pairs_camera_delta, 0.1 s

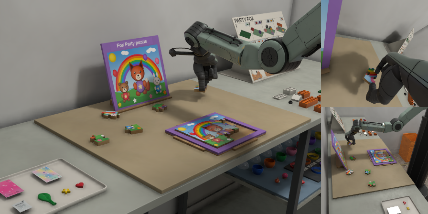R 169 -69 1758, 14 94 30, 24 -33 91, 20, tips 23 28 130, 23 82 131, 8 52 79, -13 50 70. Base. Camera 585, 6 -94 -35

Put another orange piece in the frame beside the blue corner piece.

position x=+4 y=+1 z=-18 rotation rx=+0.6 ry=-9.2 rz=-3.4 grip=-15 thumb thumb_x=+1 thumb_y=+12 thumb_z=-4 index index_x=+2 index_y=-13 index_z=-5 middle middle_x=+0 middle_y=+1 middle_z=-2 ring ring_x=+0 ring_y=+1 ring_z=-2 | base forward=+0 left=+0 turn_left=+0.0
